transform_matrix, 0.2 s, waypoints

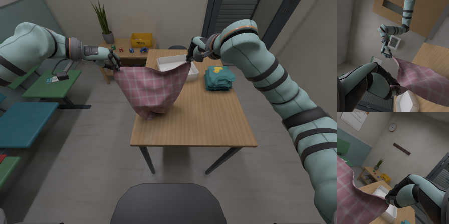R 558 -76 1142, 31 30 -90, 90 21 38, 0, tips 11 33 105, 18 37 104, 3 39 106. L 526 187 1126, 38 -34 -86, -7 92 -39, 0, tips 11 -30 104, 17 -36 103, 3 -37 105. Base. Head 0 48. Camera 117 1 1400, 60 0 -80, 0 -100 0
right matrix: -0.299 0.902 0.312 0.558 0.932 0.205 0.300 -0.076 0.207 0.381 -0.901 1.142; gripper: 0.000; thumb: 0.011 0.033 0.105; index: 0.018 0.037 0.104; middle: 0.003 0.039 0.106
left matrix: -0.922 -0.070 0.382 0.526 -0.208 0.919 -0.335 0.187 -0.327 -0.389 -0.861 1.126; gripper: 0.000; thumb: 0.011 -0.030 0.104; index: 0.017 -0.036 0.103; middle: 0.003 -0.037 0.105
base: 0.000 0.000 0.000
head: 0.001 0.836

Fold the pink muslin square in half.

right matrix: -0.305 0.892 0.335 0.558 0.928 0.199 0.315 -0.081 0.215 0.407 -0.888 1.156; thumb: 0.018 0.069 0.084; index: 0.015 0.017 0.091; middle: 0.005 0.027 0.098
left matrix: -0.924 -0.004 0.383 0.537 -0.143 0.931 -0.337 0.187 -0.355 -0.366 -0.860 1.143; thumb: 0.017 -0.061 0.087; index: 0.014 -0.017 0.091; middle: 0.005 -0.027 0.098
